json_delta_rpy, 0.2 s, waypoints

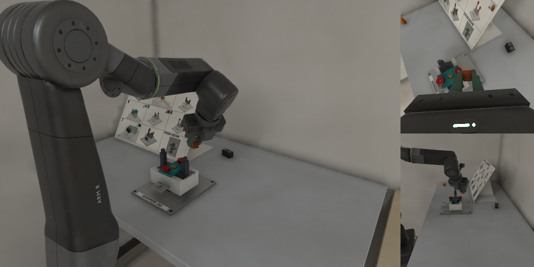R 525 9 958, 39 47 -79, 78 -63 0, 19. Base. Camera -154 -327 1284, 84 39 -37, 42 -91 0

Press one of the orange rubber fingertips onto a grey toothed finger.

{"arm": {"position": {"x": -12.2, "y": 34.2, "z": 3.9}, "rotation": {"roll": 0.5, "pitch": -0.2, "yaw": 9.0}, "grip": 0.08}}
